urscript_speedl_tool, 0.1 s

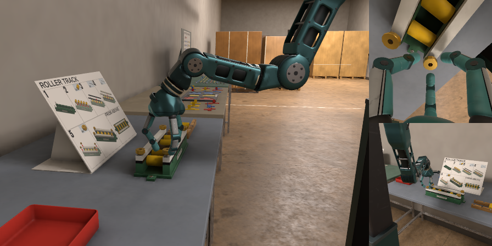R -48 261 805, 0 100 0, 100 0 -10, 44, tips 0 -30 152, 26 15 152, -27 15 152. Base. Camera 349, 0 23 97, 100 0 0

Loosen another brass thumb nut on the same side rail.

speedl(in_tool([0.061, -0.003, -0.054, 0.01, 0.00, 0.57]), a=5)
rq_move(179)
set_thumb([0.000, 0.000, 0.000])
set_index([0.000, 0.000, 0.000])
set_middle([0.000, 0.000, 0.000])
set_base([0.000, 0.000, 0.00])
